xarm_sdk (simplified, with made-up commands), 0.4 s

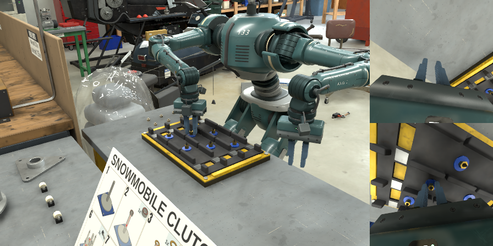R 404 100 50, 0 0 -100, -60 80 0, 18. L 345 539 102, 1 0 -100, 51 -86 0, 21. Base. Camera 1019 1070 585, -48 -78 -40, -84 54 -5
right.set_servo_cartesian([404.1, 100.1, 49.8, 179.8, -0.1, -143.4])
right.set_gripper_position(143)
left.set_servo_cartesian([345.5, 538.7, 102.4, 179.9, -0.5, 30.9])
left.set_gripper_position(160)
base.move(0.0, 0.0, 0.0)

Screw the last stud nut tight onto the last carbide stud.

right.set_servo_cartesian([404.0, 99.8, 49.9, 179.8, -0.1, -137.9])
right.set_gripper_position(47)
base.move(0.1, 0.0, 0.0)
